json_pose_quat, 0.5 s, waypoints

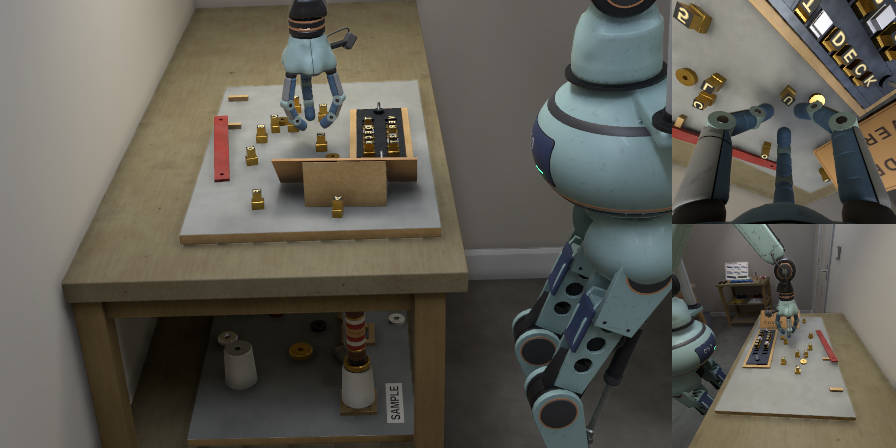R 488 17 80, 0 0 -100, -20 98 0, 28, tips 0 -22 147, 19 11 147, -19 11 147. Base. Camera 390 1538 722, 4 -87 -49, -100 -2 -4
{"arm": {"position": [0.488, 0.017, 0.080], "rotation": [0.001, -0.098, 0.995, 0.000], "gripper": 0.028, "thumb": [0.000, -0.022, 0.147], "index": [0.019, 0.011, 0.147], "middle": [-0.019, 0.011, 0.147]}, "base": [0.000, 0.000, 0.000]}

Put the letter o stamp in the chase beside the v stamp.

{"arm": {"position": [0.585, 0.056, 0.075], "rotation": [0.005, -0.156, 0.988, 0.003], "gripper": 0.027}}
